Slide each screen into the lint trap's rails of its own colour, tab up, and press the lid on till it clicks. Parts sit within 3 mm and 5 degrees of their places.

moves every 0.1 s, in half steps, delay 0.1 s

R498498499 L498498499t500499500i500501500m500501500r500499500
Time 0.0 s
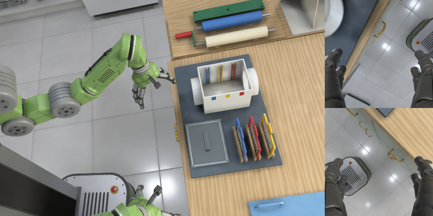C561 R458736291515594531579507439126t518426647i518574647m482574647r482426647e382716268 L456736394512599498420509441126t518574647i518426647m482426647r482574647e383710376

R502496497 L502498494t500494500i500506500m500506500r500494500
R510490493500502500500 L509498484t500488500i500512500m500512500r500488500
R522480484500504500500 L515498479t500489500i500512500m500512500r500488500
R536470472500506500500 L517500477t500491500i500511500m500511500r500489500
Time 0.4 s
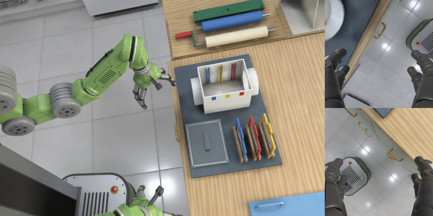C561 R460735290515594531579507439126t518426647i518574647m482574647r482426647e383715268 L458736392512599498420508441113t518565647i518435647m482435647r482565647e384710375

R547462455500510500500 L512498484t500494500i500511500m500511500r500489500
R550460442501514498500 Lt500495500i500511500m500511500r500489500
R544464436500516497500 Lt500495500i500511500m500511500r500489500
R532472436498516499500 L496498499t500493500i500511500m500511500r500489500
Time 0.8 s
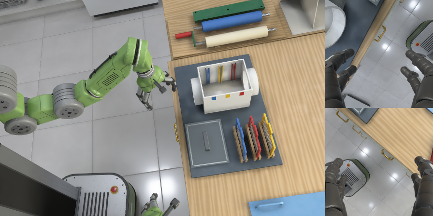C561 R471727279518594530573508432126t518426647i518574647m482574647r482426647e392708265 L460737389512599498420508441091t518556647i518449647m482449647r482551647e386710374

R519480447498512499500 Lt500492500i500511500m500511500r500489500
R510488465500508497500 Lt500491500i500512500m500512500r500488500
R503496482 Lt500491500i500511500m500511500r500489500
R500498493 Lt500491500i500505500m500505500r500495500
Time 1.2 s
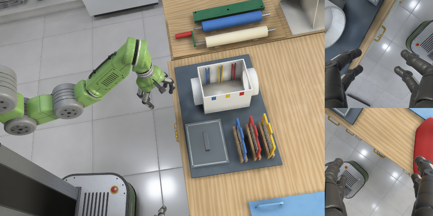C561 R476724269520594528568507427126t518426647i518574647m482574647r482426647e397704260 L460736389512599498420509441065t518545647i518464647m482464647r482536647e386710374

R498498499 Lt500492500i500504500m500504500r500496500
Lt500494500i500501500m500501500r500499500
Lt500493498i500514497m500514497r500486497
Lt500498500i500501500m500501500r500499500
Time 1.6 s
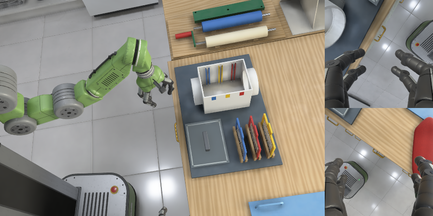C561 R476723269521594528568507427126t518426647i518574647m482574647r482426647e397704260 L460736389512599498420508441053t518536647i518467647m482467647r482533647e386710374

Lt500496499i500504499m500504499r500496499
R496498499 L496498499t500498501i500495501m500495501r500505501
hold
R496498499
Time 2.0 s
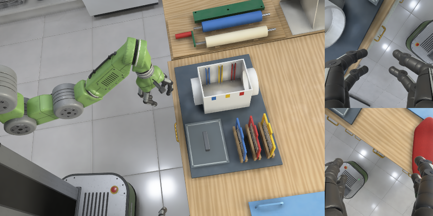C561 R476723269521594528568507427126t518426647i518574647m482574647r482426647e397705260 L460736389512599498420509441045t518532646i518471646m482471646r482529646e386710374

L497498500i500498500m500498500r500502500
hold
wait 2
L499500504504502501500
L502502511510504500500
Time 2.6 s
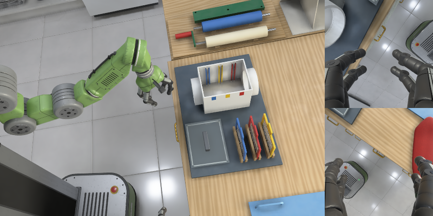C561 R475723269521594528568507427126t518426647i518574647m482574647r482426647e397704260 L460736390512599499419509441048t518532647i518468646m482468646r482532646e386710374

L503504517514506501500
L503504522519510501500
L505504526523512502500
L508502530529514501500e506502492
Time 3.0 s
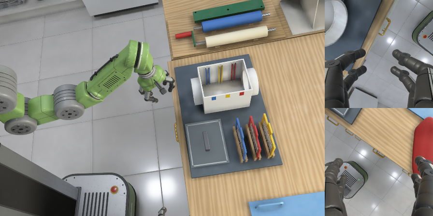C561 R475723269521594528568507427126t518426647i518574647m482574647r482426647e397704260 L461738395511599512416515449048t518532647i518468646m482468646r482532646e387711373

L511500535533516502500e507500490
L516496539538518503500e510504490
L522490541542522504500e511506488
L528480540545524503500e508504486
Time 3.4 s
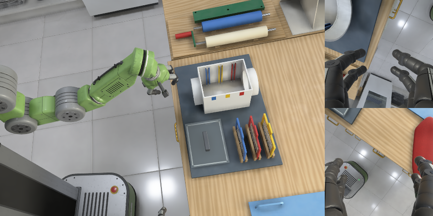C561 R475723269521594528568507427126t518426647i518574647m482574647r482426647e397704260 L464737403511594533410524464048t518532647i518468646m482468646r482532646e388711372

L534472538550528502500e509504484
L542464534553530502500e509506482
L550452527558532503500e510506480
L560442517560536502500e508506479
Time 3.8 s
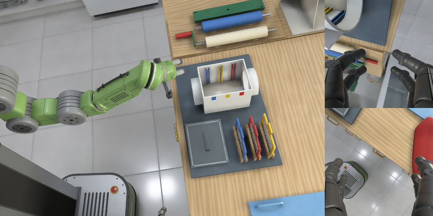C561 R475723269521594528568507427126t518426647i518574647m482574647r482426647e397704260 L473730412519576562404529494048t518532647i518468646m482468646r482532646e390712369

L568432502563540502500
L576422484568542502500
L580416462570544502500
L586410437570548502500e508510476
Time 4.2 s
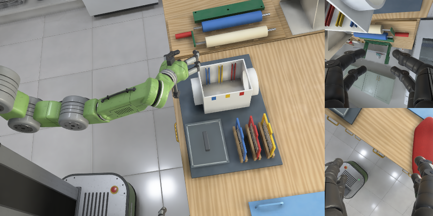C561 R476723269521594528568507427126t518426647i518574647m482574647r482426647e397704260 L492711411542536583409516539048t518532647i518468646m482468646r482532646e393714363

L588410411573552502500e504506474
L587410385576554501500e503506475
L581408366576554498500e503508475
L570406353575552496500e505504479
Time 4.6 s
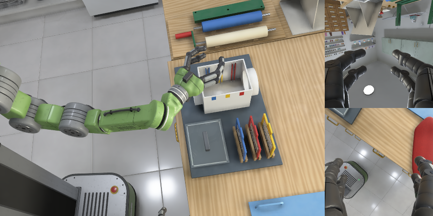C561 R475723269521594528568507427126t518426647i518574647m482574647r482426647e397705260 L513691387572494570431483570048t518532647i518468646m482468646r482532646e394714357

L557402348576550491500e506500485
L545404347577548490500
L532414348574548490500
L521430347575546493500
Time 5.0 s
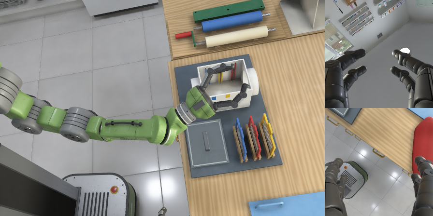C561 R476723269521594528568507427126t518426647i518574647m482574647r482426647e397705260 L524670352588462528454445570048t518532647i518468646m482468646r482532646e397714353

L510452344575544496500e513492492
L502476345576542498500e513488492
L496498353576540501500
L489516366576536504500e516488495
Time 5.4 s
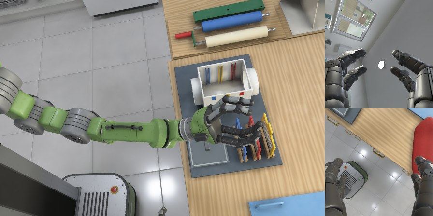C561 R475723269521594528568507427126t518426647i518574647m482574647r482426647e397704260 L527663321589458484469417545048t518532647i518468646m482468646r482532646e399712352

L486532383578530505500e519488491
L487546403578526508500e520484493
L487554423577522510500e520482493
L487564446578518512500e520480493
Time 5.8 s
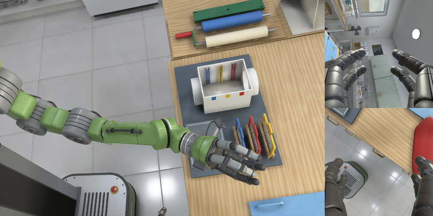C561 R476723269521594528568507427126t518426647i518574647m482574647r482426647e397704260 L525672296584482448478402497048t518532647i518468646m482468646r482532646e401708350

L488570469575514513500e519480491
L489568492571510515500e518478493
L489566512568506515500e516478492
L490562527565502516500e516478492
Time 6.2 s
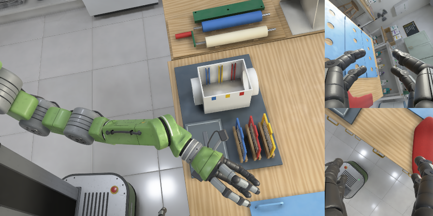C561 R476723269521594528568507427126t518426647i518574647m482574647r482426647e397705260 L523689290579522442485416448048t518532647i518468646m482468646r482532646e404705348

L489554539561498518500e514478491
L489546549557496517500e514478491
L489538556553494516500e513480492
L486528559548494515500e513480492
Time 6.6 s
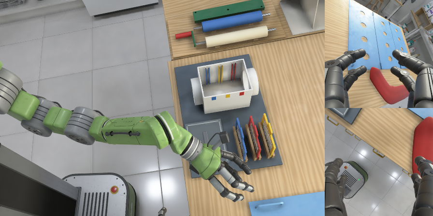C561 R476723269521594528568507427126t518426647i518574647m482574647r482426647e397704260 L521702300575553460494446416048t518532647i518468646m482468646r482532646e407701347

L485522561547492514500e510482493
L485514561542492514500e510482493
L483508557536492512500e509484494
L484502553530490510500e509486494
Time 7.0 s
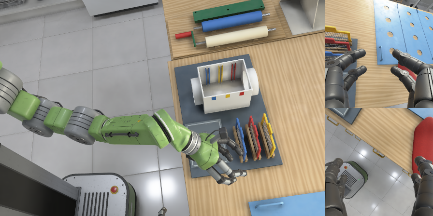C561 R476723269521594528568507427126t518426647i518574647m482574647r482426647e397704260 L518707313570570485503476403048t518532647i518468646m482468646r482532646e408698345

L486500547526492509500e509488494
L488498541523494509500e509488494
L489496532518494506500
L491494523514494505500
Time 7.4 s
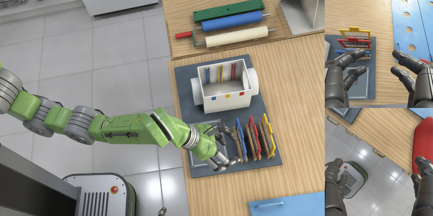C561 R475723269521594528568507427126t518426647i518574647m482574647r482426647e397704260 L515707323565576502509495401048t518532647i518468646m482468646r482532646e409696345

L493496517508496503500
L494496508504498501500
hold
L497500500500500500500
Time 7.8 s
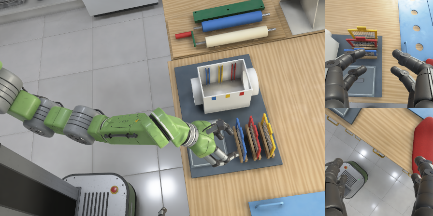C561 R475723269521594528568507427126t518426647i518574647m482574647r482426647e397704260 L514706326564576508512500401048t518532647i518468646m482468646r482532646e409695344

hold
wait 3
L498498503
hold
hold
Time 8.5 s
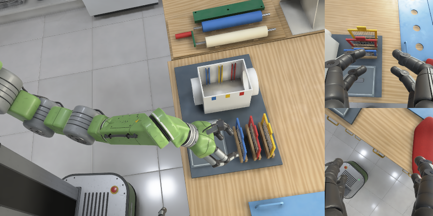C561 R475723269521594528568507427126t518426647i518574647m482574647r482426647e397704260 L514707326564577508512500401048t518532647i518468646m482468646r482532646e409695344

L496498502
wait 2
B505506500
B515518500
B525530500
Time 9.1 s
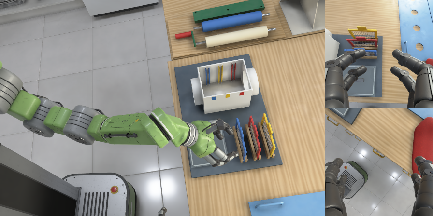C561 R476723269521594528568507427126t518426647i518574647m482574647r482426647e397704261 L514706327564576508512500401048t518532647i518468646m482468646r482532646e410695345

B530536500
B531536500
B526531500
B517520500
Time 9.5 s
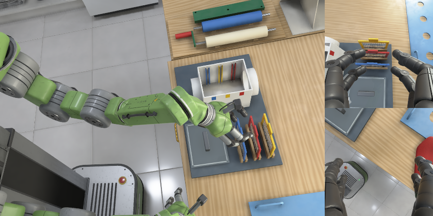C561 R491724287520594527568507427126t518426647i518574647m482574647r482426647e413704279 L530708345563577507512500401048t518532647i518468646m482468646r482532646e425695363

hold
hold
L489492487
hold
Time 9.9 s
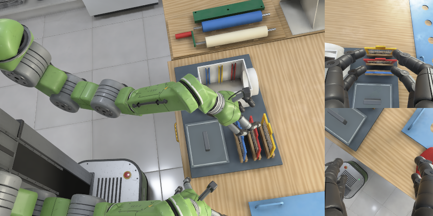C561 R493723289521594528568507427126t518426647i518574647m482574647r482426647e413704280 L531706347564577507512500401048t518532647i518468646m482468646r482532646e426695364

R507502510499500502500
hold
hold
hold
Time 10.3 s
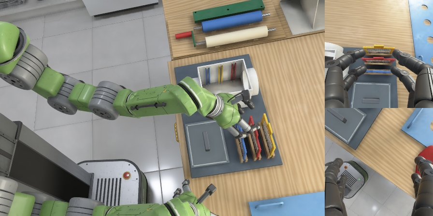C561 R493724289520594528568507427126t518426647i518574647m482574647r482426647e414704280 L532707347564577507512500401048t518532647i518468646m482468646r482532646e427695364

hold
hold
L497510500
L499526502
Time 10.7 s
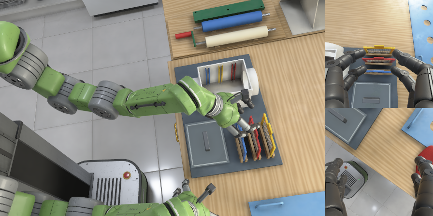C561 R492723288521594528568507427126t518426647i518574647m482574647r482426647e414704280 L531706346564576508512500401048t518532647i518468646m482468646r482532646e426695364

L497548500
L494564498
L492572497500502500500
L494570498t500497500i500503500m500503500r500497500
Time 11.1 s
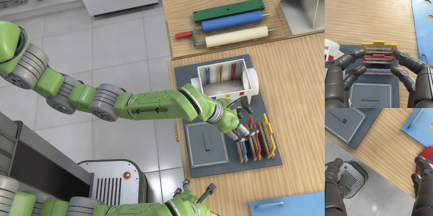C561 R493723289520594528568507427126t518426647i518574647m482574647r482426647e414704280 L531716346564577508512500401048t518532647i518468646m482468646r482532646e424701365

L496552499t500496499i500504499m500504499r500496499
L497532500t500490497i500513497m500513497r500487497
L499514502t500498500i500502500m500502500r500498500
Lt500502501i500498501m500498501r500502501
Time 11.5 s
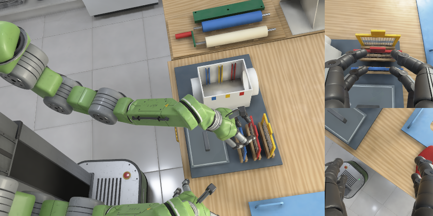C561 R493723289520594528568507427126t518426647i518574647m482574647r482426647e414704280 L530728345564577507511500401038t518527646i518473645m482473645r482527645e422707365

Lm500495502r500505502
Lt500498500i500501501m500501501r500499501
Li500504499m500504499r500496499
Lt500488497i500517496m500518495r500482495
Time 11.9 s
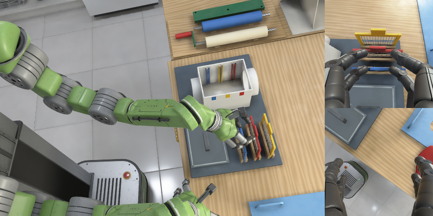C561 R493723289520594528568507427126t518426647i518574647m482574647r482426647e414704280 L530729345564577507511500401038t518527647i518473647m482472647r482528647e422707365

Lt500498500i500503500m500504500r500496500
Lt500493498i500510498m500512497r500488497
Lt500503502i500495502m500501501r500499501
L497496500t500503501
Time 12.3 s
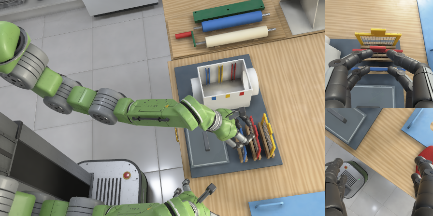C561 R493723289520594528568507427126t518426647i518574647m482574647r482426647e414704280 L530729345564577507511500401020t518519645i518483645m482476646r482524646e422707365

L497488500i500494502
L497474500r500498500
L496450502m500503499
L496426505r500497499
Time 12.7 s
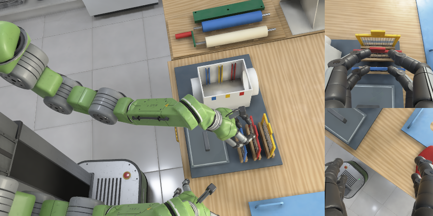C561 R493723289520594528568507427126t518426647i518574647m482574647r482426647e414704280 L530725345564577507511500401030t518523646i518477647m482475647r482525647e423705365

L493410512
L488406523m500503499r500496499
L480412540m500504499
L473424560r500496499
